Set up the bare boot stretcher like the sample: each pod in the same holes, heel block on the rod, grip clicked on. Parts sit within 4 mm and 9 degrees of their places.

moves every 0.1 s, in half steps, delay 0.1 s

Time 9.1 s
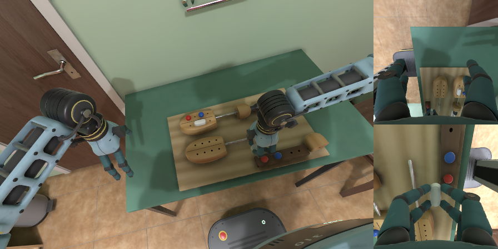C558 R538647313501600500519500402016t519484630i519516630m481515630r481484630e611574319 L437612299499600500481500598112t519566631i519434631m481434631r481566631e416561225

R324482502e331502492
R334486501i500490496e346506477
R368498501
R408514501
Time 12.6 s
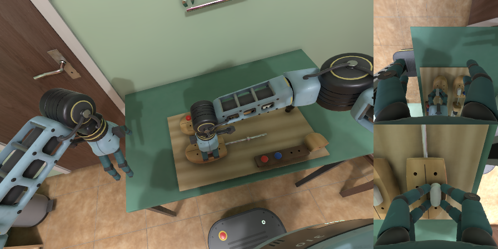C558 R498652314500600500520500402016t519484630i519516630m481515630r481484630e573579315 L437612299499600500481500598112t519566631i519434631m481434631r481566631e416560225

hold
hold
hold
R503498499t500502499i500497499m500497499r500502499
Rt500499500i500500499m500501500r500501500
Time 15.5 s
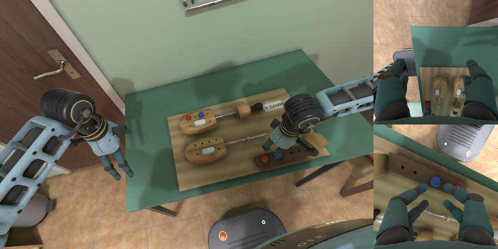C558 R557652312499600500419500442030t519477631i519523631m481523631r481477631e631576311 L437612299500600500481500598112t519566631i519434631m481434631r481566631e416560225

R503514499
R503526499
R503536499
R501536498
R501528498
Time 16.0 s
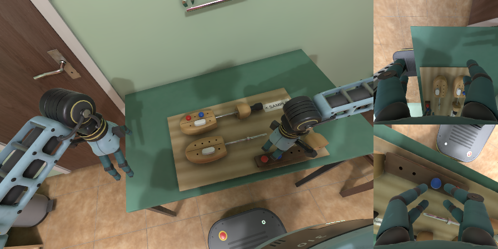C558 R558656312500600500419500442030t519477631i519523631m481523631r481477631e631577312 L437612299500600500481500598112t519566631i519434631m481434631r481566631e416560225

R503520499
hold
hold
hold
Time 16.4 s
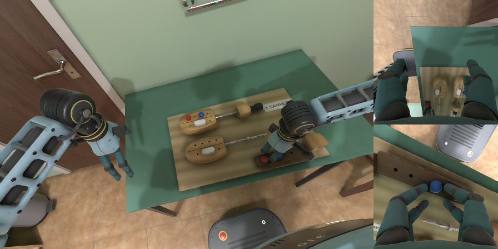C558 R558659312500600500419500442030t519477631i519523631m481523631r481477631e630579312 L437612299500600500481500598112t519566631i519434631m481434631r481566631e416560225

Rt500505500i500495500m500495500r500506500
hold
Ri500495500r500506500
Rt500505500i500495500m500495500r500505500
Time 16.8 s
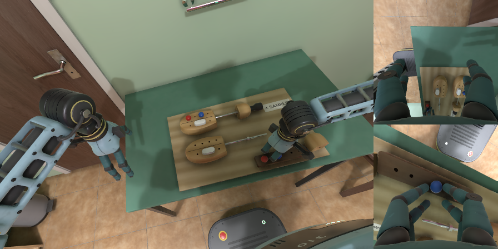C558 R558659312500600500419500442023t519481631i519520631m481519631r481482631e630579312 L437612299500600500481500598112t519566631i519434631m481434631r481566631e416560225

Rt500505500i500495500m500495500
Rt500501500i500499500m500499500
Rt500503499i500494498m500496499r500506498
Rt500505498i500491497m500494498r500508497
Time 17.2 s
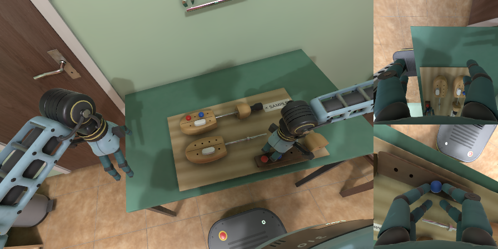C558 R558659312500600500419500442020t519483631i519519632m481515631r481486631e630579312 L437612299500600500481500598112t519566631i519434631m481434631r481566631e416560225

Ri500491497
R501496498t500506498i500490497m500495498r500506498
R501490498r500503499
R501480498
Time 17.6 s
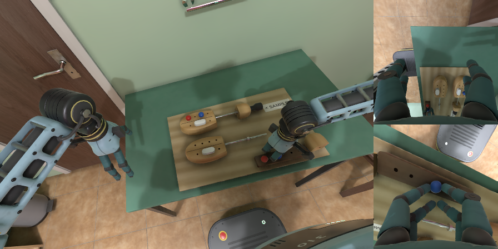C558 R558659312500600500419500442018t519483631i519518631m481510629r481493629e630579312 L437612299500600500481500598112t519566631i519434631m481434631r481566631e416560225

R498468499
R482456503
R457448510500496500500
R414452521501492498500e417482539
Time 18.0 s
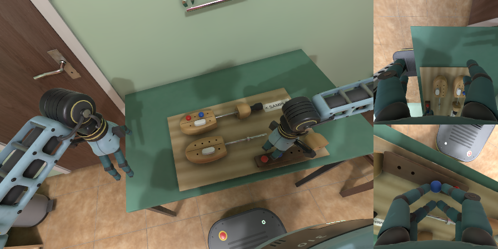C558 R556654312499600500419500442018t519483631i519518631m481509629r481494628e630578312 L437612299500600500481500598112t519566631i519434631m481434631r481566631e416560225

R375462530501488498500e376488547
R346472536500486500500e350490546
R331476538499484502500e341500532
R327476538501484503500e333502517
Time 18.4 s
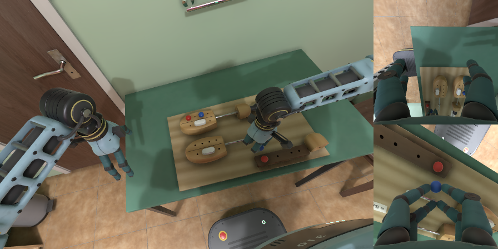C558 R538649317501600500422500437018t519483631i519518631m481509629r481494628e615575318 L437612299500600500481500598112t519566631i519434631m481434631r481566631e416560225

R327478538501482503500
R331478538501484503500
R343482535501484503500
R374496528501488503500
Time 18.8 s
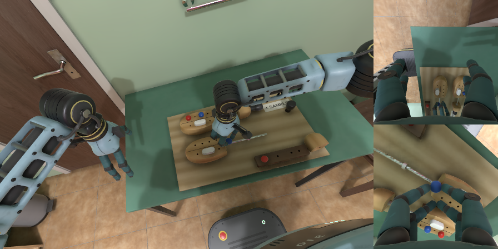C558 R511645324501600499428500430018t519483631i519518631m481509629r481494628e589576320 L437612299500600500481500598112t519566631i519434631m481434631r481566631e416560225

R412514519503490503500
R451522510
R479520506
R495514503
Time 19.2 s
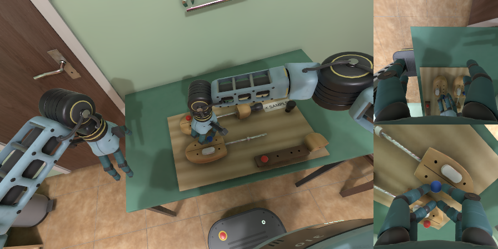C558 R496647327501600500432500427018t519483631i519518631m481509629r481494628e571578315 L437612299500600500481500598112t519566631i519434631m481434631r481566631e416560225

hold
hold
hold
hold
hold
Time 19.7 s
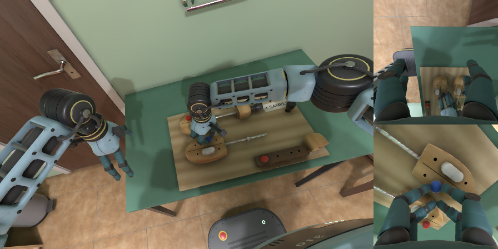C558 R496648327500600500432500426018t519483631i519518631m481509629r481494628e570579314 L437612299500600500481500598112t519566631i519434631m481434631r481566631e416560225

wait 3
R503500499
R505502497
R505506497
R505506497
R504506499
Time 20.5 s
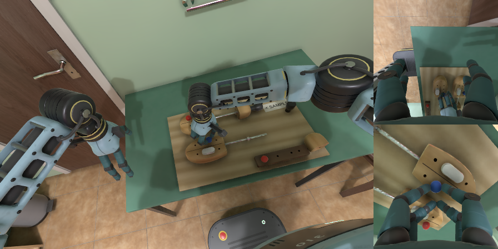C558 R496649327500600501432500426018t519483631i519518631m481509629r481494628e571579315 L437612299500600500481500598112t519566631i519434631m481434631r481566631e416560225

R504504499
R503504499
R503504499
R503506499
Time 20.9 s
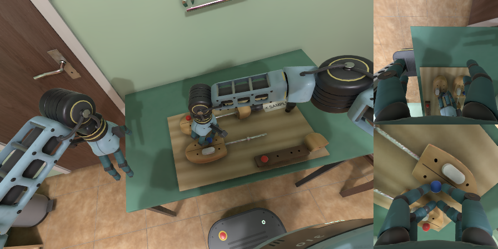C558 R496650327500600500432500426018t519483631i519518631m481509629r481494628e571580315 L437612299500600500481500598112t519566631i519434631m481434631r481566631e416560225

R503508499
R503508499
R503510499
R503508499
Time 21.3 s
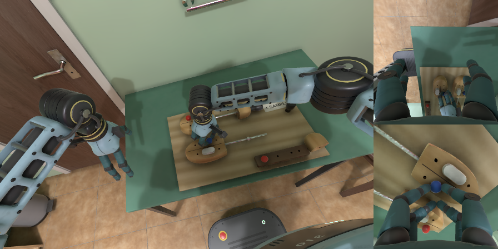C558 R496651327500600501432500426018t519483631i519518631m481509629r481494628e571580314 L437612299500600500481500598112t519566631i519434631m481434631r481566631e416560225

hold
hold
hold
hold
Rt500503499i500495499
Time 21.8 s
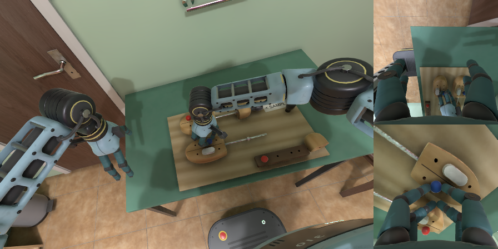C558 R496652327500600501432500426018t519483631i519518631m481509629r481494628e571581314 L437612299500600500481500598112t519566631i519434631m481434631r481566631e416560225

R503498499t500501500i500501500
R503496499t500498500i500502500m500502500r500498500
R503494499t500495500i500504500m500505500r500495500
R503490499t500493500i500506500m500510501r500488501
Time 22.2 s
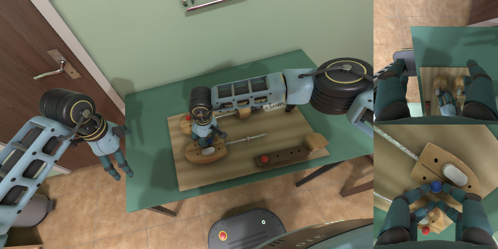C558 R496652327500600501432500426022t519482631i519520631m481510629r481493628e571581314 L437612299500600500481500598112t519566631i519434631m481434631r481566631e416560225

R503484497t500495500i500504500m500510502r500487502
R513472493t500498500i500501500m500509502r500489502
R524462489500498500500r500493502
R557468478500492500500r500496501
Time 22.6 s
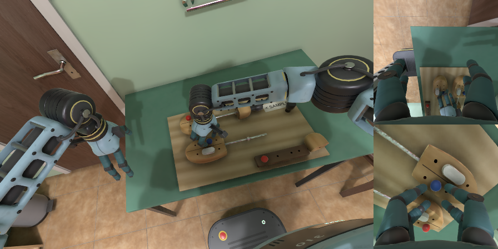C558 R497649327500600501432500426031t519477631i519524631m481520630r481480630e571580315 L437612299500600500481500598112t519566631i519434631m481434631r481566631e416560225

R593482464498488499500
R622494452498484499500m500501500
R641500445498484499500m500501500r500499500
R648504441498482499500
